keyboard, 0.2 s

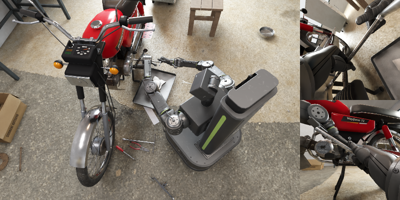R -38 1311 1060, -89 34 -30, -46 -72 52, 0, tips 53 81 66, 19 38 47, 4 37 44, -11 36 40, -24 38 43. L -129 1293 1071, -28 95 12, -17 8 -98, 0, tips 11 -46 99, 17 -25 96, 5 -38 50, -8 -36 47, -19 -35 43. Base. Camera 1551, -7 88 47, 100 7 0

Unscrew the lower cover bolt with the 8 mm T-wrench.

L> thumb 0 1 1 index 1 0 -1
